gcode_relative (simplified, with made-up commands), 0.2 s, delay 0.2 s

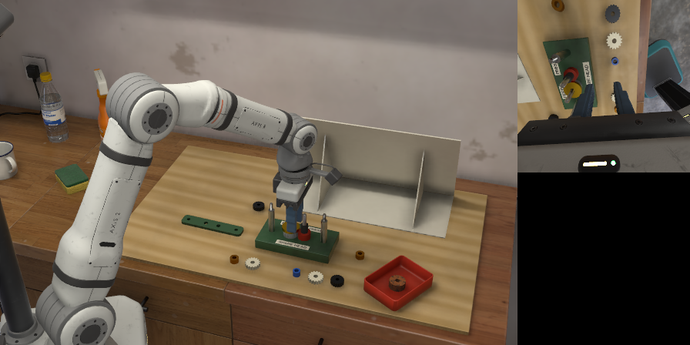R 519 231 139, 0 1 -100, -53 -85 -1, 30. Base. Camera 230 -961 1077, 15 82 -55, 98 -19 -2

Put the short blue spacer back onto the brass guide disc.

G91 G1 X-0.3 Y-4.9 Z-32.2
